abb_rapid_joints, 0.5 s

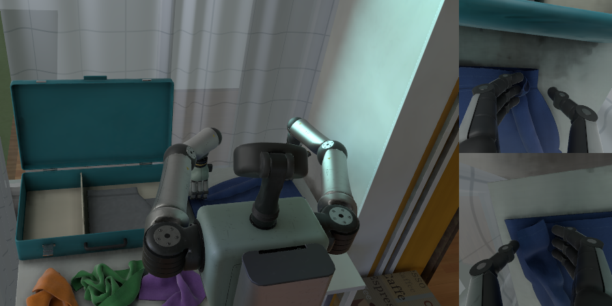R joints 94 28 -124 40 -56 21 -69, 753 -409 37, 25 -1 -97, -97 -1 -25, 55, tips 0 -37 145, 23 35 147, 0 36 147, -23 35 147. L joints 96 -13 -133 40 -61 35 -29, 678 -9 36, 5 -1 -100, 100 2 5, 45, tips 0 30 145, 23 -29 147, 0 -32 146, -23 -35 146. Torso joints 663. Base. Camera -726 416 1320, 75 -29 -59, -27 -96 13
T_ROB_R: MoveAbsJ [94.0,28.3,-124.3,39.9,-55.9,21.3,-69.4], vmax, fine, tool0;
T_ROB_R: g_MoveTo 55.0;
T_ROB_R: Set_thumb [0.0,-36.9,145.2];
T_ROB_R: Set_index [23.0,35.2,146.8];
T_ROB_R: Set_middle [0.0,35.7,146.9];
T_ROB_R: Set_ring [-23.0,35.4,146.9];
T_ROB_L: MoveAbsJ [96.4,-12.7,-132.6,39.5,-61.0,34.9,-28.7], vmax, fine, tool0;
T_ROB_L: g_MoveTo 44.5;
T_ROB_L: Set_thumb [0.0,29.9,144.8];
T_ROB_L: Set_index [23.0,-28.5,146.7];
T_ROB_L: Set_middle [0.0,-32.3,146.0];
T_ROB_L: Set_ring [-23.0,-34.9,146.1];
Set_torso [663.3];
Set_base [0.0,0.0,0.0];

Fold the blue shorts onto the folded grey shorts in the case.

T_ROB_R: MoveAbsJ [93.8,29.6,-122.9,41.4,-53.2,18.9,-68.8], vmax, fine, tool0;
T_ROB_R: g_MoveTo 55.6;
T_ROB_R: Set_thumb [0.0,-37.3,145.4];
T_ROB_R: Set_index [23.0,35.9,146.7];
T_ROB_R: Set_middle [0.0,35.9,146.8];
T_ROB_R: Set_ring [-23.0,35.2,146.9];
T_ROB_L: MoveAbsJ [97.1,-10.7,-130.3,43.0,-59.9,30.4,-27.5], vmax, fine, tool0;
T_ROB_L: g_MoveTo 37.6;
T_ROB_L: Set_thumb [0.0,29.8,144.9];
T_ROB_L: Set_index [23.0,-28.2,146.8];
T_ROB_L: Set_middle [0.0,-26.3,146.1];
T_ROB_L: Set_ring [-23.0,-29.9,147.0];
